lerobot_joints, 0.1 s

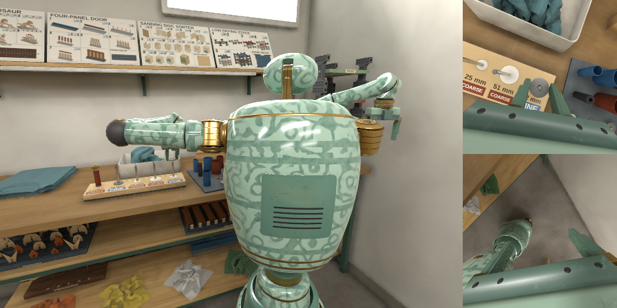R joints 110 -20 63 124 11 141 15, 319 -419 267, 0 0 -100, 0 -100 0, 110. L joints 80 97 -67 121 -136 92 33, 435 510 137, 36 24 -90, 54 -84 0, 38. Torso joints 251. Base. Camera -638 124 445, 96 7 -26, 7 -100 -1
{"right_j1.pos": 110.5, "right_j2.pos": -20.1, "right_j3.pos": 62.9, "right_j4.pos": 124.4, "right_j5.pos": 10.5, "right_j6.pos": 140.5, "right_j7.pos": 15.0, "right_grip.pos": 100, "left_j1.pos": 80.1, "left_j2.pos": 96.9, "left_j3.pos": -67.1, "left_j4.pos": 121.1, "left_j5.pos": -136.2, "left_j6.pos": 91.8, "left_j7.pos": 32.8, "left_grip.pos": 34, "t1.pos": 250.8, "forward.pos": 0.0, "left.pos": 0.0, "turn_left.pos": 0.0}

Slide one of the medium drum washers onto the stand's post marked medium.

{"right_j1.pos": 110.4, "right_j2.pos": -20.2, "right_j3.pos": 62.8, "right_j4.pos": 124.4, "right_j5.pos": 10.5, "right_j6.pos": 140.5, "right_j7.pos": 15.1, "right_grip.pos": 100, "left_j1.pos": 79.1, "left_j2.pos": 96.8, "left_j3.pos": -68.4, "left_j4.pos": 121.1, "left_j5.pos": -136.6, "left_j6.pos": 89.4, "left_j7.pos": 34.7, "left_grip.pos": 22, "t1.pos": 250.8, "forward.pos": -0.1, "left.pos": -0.2, "turn_left.pos": 0.0}
